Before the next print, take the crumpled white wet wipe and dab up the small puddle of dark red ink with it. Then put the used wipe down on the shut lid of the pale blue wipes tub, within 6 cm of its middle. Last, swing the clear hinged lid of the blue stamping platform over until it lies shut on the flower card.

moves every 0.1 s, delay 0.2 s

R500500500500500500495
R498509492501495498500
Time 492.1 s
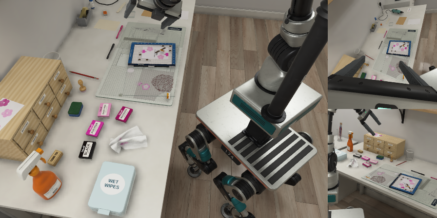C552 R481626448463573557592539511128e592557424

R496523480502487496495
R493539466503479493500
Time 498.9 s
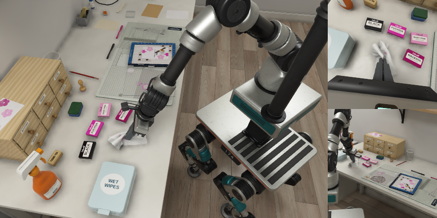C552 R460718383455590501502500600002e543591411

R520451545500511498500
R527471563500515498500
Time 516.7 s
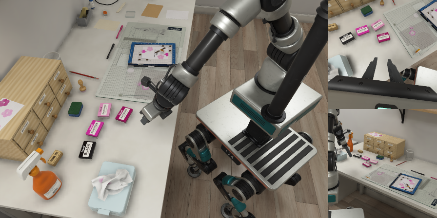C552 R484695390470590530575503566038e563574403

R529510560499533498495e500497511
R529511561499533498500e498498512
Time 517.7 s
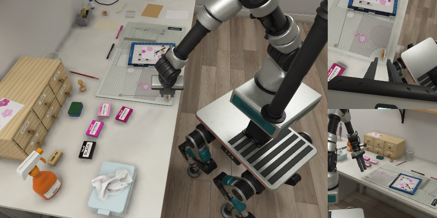C552 R503712434501592539600500497033e557577412

R500508503
hold
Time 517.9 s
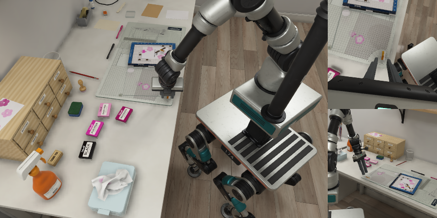C552 R503718437502592539600500497033e553580413

hold
hold
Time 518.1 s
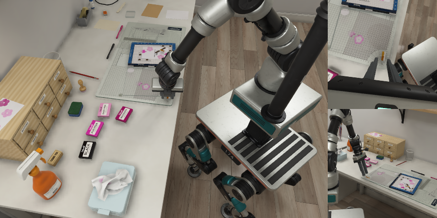C552 R503719437501592539600500497033e552581413

R502506503
R503512505
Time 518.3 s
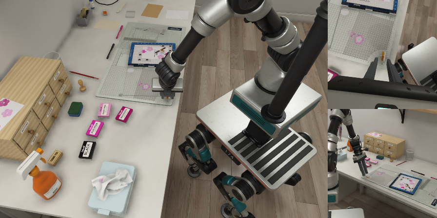C552 R503719437501592539600500497033e552581413

R503515506
R502512505
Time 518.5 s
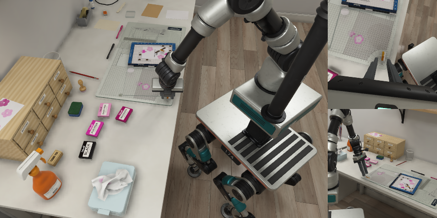C552 R503719438501592539600500497033e552581413

R501507503
hold
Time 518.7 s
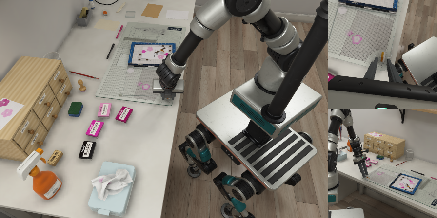C552 R504722439501592539600500497033e550582412

hold
R500500500500500500497
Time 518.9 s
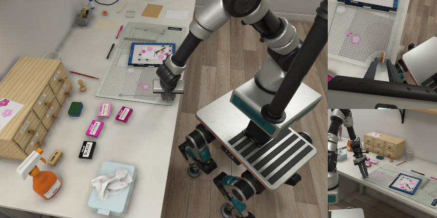C552 R504723439501592539600500497033e550583412

hold
R500500500500500500497
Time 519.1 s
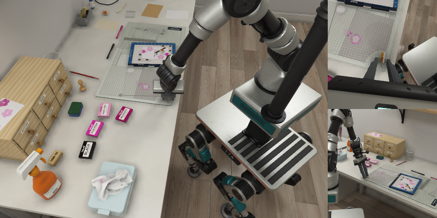C552 R504723439501592539600500497033e550583412

hold
R500500500500500500497
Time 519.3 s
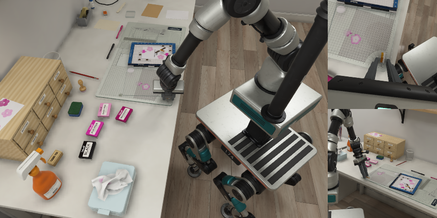C552 R504723439501592539600500497027e550583412

hold
R500500500500500500497
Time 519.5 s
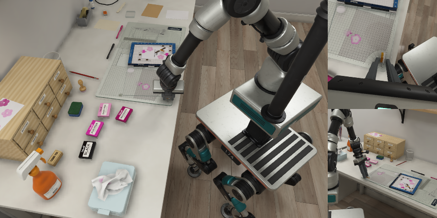C552 R504723439501592539600500497024e550583412

hold
R500500500500500500497
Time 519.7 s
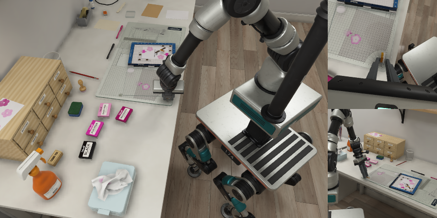C552 R504723439501592539600500497021e550583412

hold
R500500500500500500497
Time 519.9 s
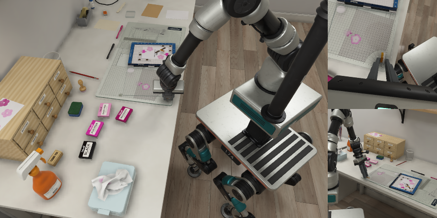C552 R504723439501592539600500497018e550583412

hold
R500500500500500500497
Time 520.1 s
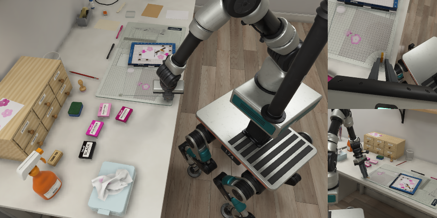C552 R504723439501592539600500497018e550583412

hold
R500499500
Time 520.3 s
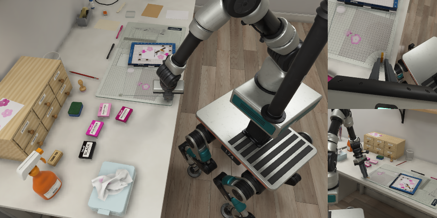C552 R504723439501592539600500497015e550583412

R500491500
R500481501
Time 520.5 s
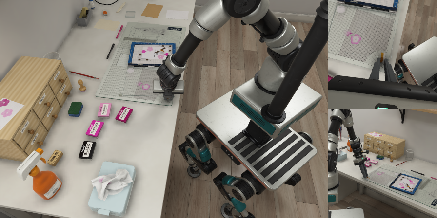C552 R504723439501592539600500497015e550583412

R500464504501500500500
R500450509
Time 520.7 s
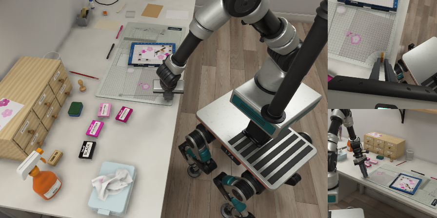C552 R504722439501592539600500497015e550583412

R500438516
R501433524502500500500
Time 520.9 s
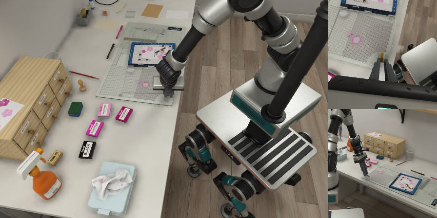C552 R504716440502592539600500497015e552580414

R501433533
R501435541
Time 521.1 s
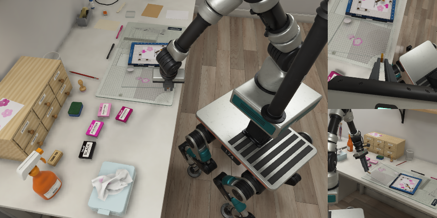C552 R504706442502592539600500497015e558575417

R501440549502500501500
R502446555503500501500
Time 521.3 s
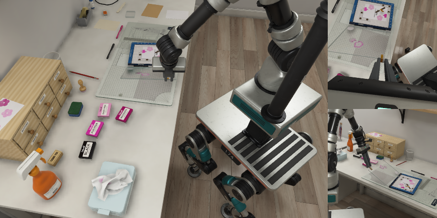C552 R504695447502592540600499497015e564570420

R502453561e523488514
R502460566503500500500
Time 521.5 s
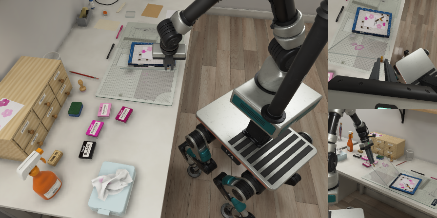C552 R504685455501591541600500497015e571566424

R502468570
R502476573502500500500
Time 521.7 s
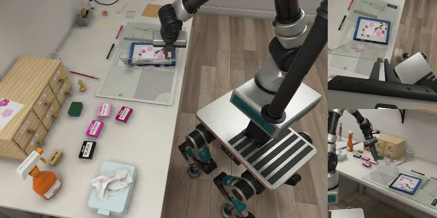C552 R505677464501591542600500497015e575563427

R502485576502500500500
R503492577503500500500
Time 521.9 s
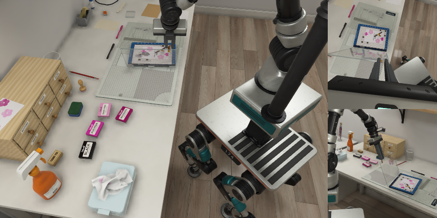C552 R505672475501590543600500497015e578562429

R503501577
R502509577
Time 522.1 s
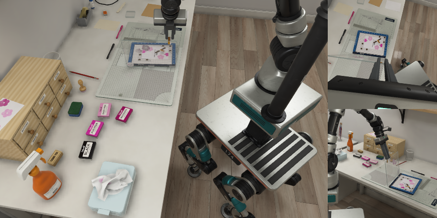C552 R505669488501590543600500497015e578562432

R502518575502500500500
R502526573502500500500
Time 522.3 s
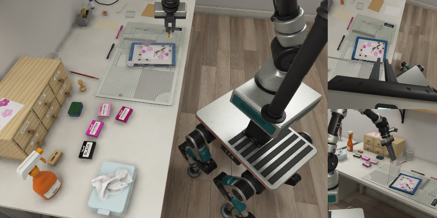C552 R506669500501590544600500497015e576563435

R502535568503500500500
R502542564
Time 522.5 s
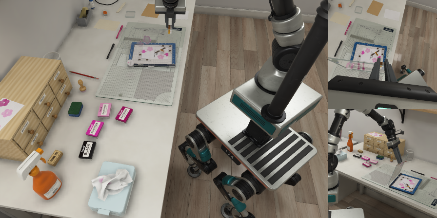C552 R506672512501589545600500497015e573565440

R502549558502500500500
R501555553502500500500
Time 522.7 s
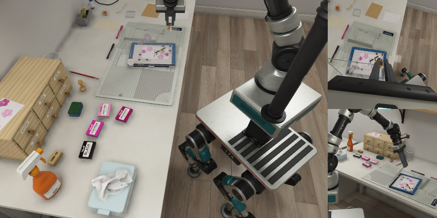C552 R507677524501589546600500497015e569568445

R501560546502500500500
R501564539502500500500e466541526
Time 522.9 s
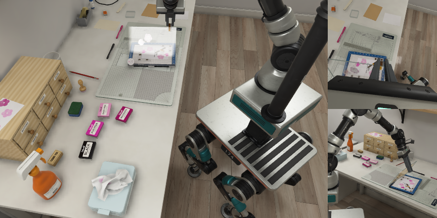C552 R507685533501588547600500497015e564573451

R500564530502500500500
R500561522
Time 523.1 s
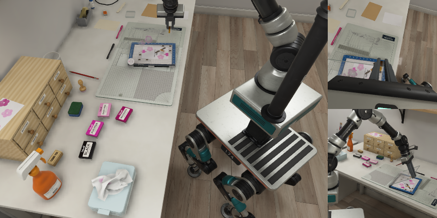C552 R507695541501588548600500497015e559579456

R500550514
R500538509501500500500
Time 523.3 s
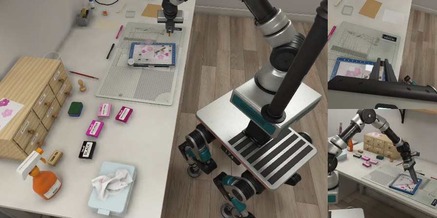C552 R507705546501587549600500497015e554585460

R499527505
R499520503
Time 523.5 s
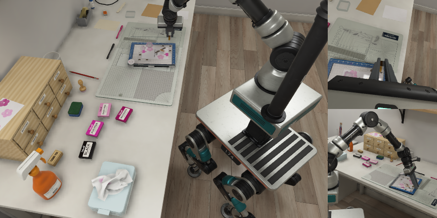C552 R507713548502587549600500497015e549591463

R499514502
R499509501
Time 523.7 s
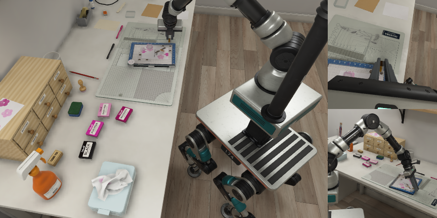C552 R507718549502587549600500497015e547595464

R500507501
R500506501
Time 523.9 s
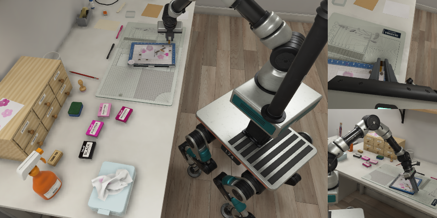C552 R507720549502587549600500497015e546597464

R500506501501500500500
R500505501
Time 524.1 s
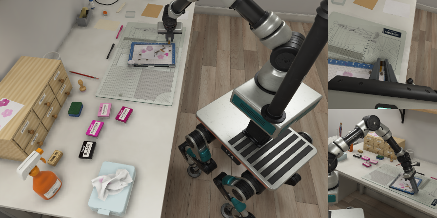C552 R507721549502587549600500497015e546597465

R500504501
hold
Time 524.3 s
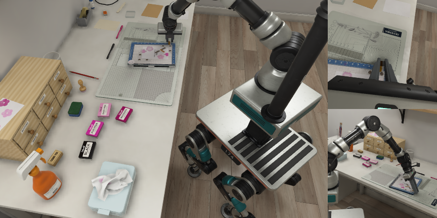C552 R507722549502587549600500497015e545598465

hold
R500500500500500500500
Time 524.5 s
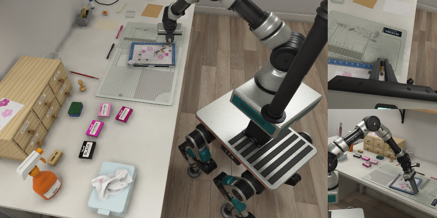C552 R507723549502587550600500497015e545599465

hold
hold
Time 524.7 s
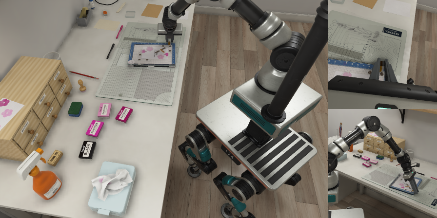C552 R507723549502587550600500497015e545599465

hold
hold
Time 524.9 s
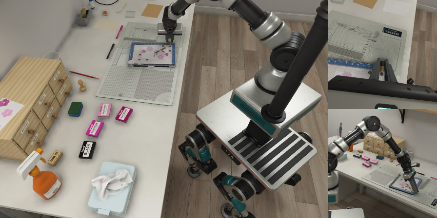C552 R507723549502587550600500497015e545599465

hold
hold
